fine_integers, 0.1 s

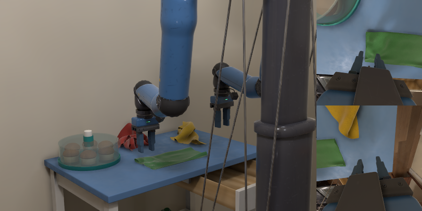R 460 -281 920, -1 0 -100, 7 -100 0, 40. L 458 104 886, 0 0 -100, -7 -100 0, 36. Base. Camera -984 1012 1401, 81 -55 -20, -56 -83 -3
45976,-28129,91964,-31365,-1160,208,4007,45809,10388,88626,-31369,1085,32,3581,0,0,0

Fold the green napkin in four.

46169,-28801,92132,-31467,-64,180,4007,46010,10432,88696,-31363,126,-95,3581,0,1,0
